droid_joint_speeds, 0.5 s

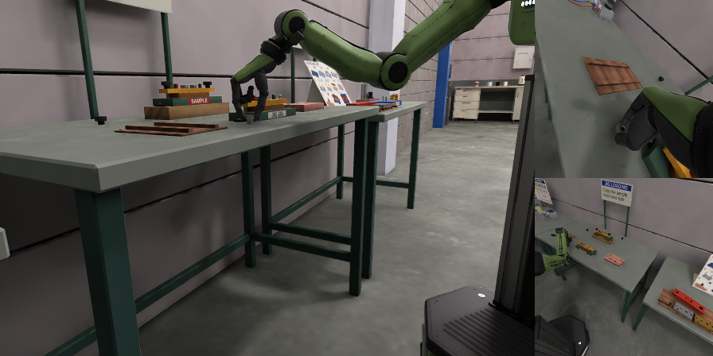R joints 46 10 71 -81 12, 698 -269 884, -1 0 -100, 96 -30 -1, 7, tips 15 31 124, 15 62 125, 7 44 68, -10 40 59. Torso joints 648. Base. Camera 1004 548 944, -38 -89 -24, -92 40 -2

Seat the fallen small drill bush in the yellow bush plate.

[0.07, 0.08, 0.29, -0.37, 0.08, 1.00, 0.000, 0.000, 0.000, 0.000, 0.000, 0.000, 0.000, 0.002, -0.006, 0.000, 0.002, -0.004, 0.000, 0.000, 0.000, 0.000]
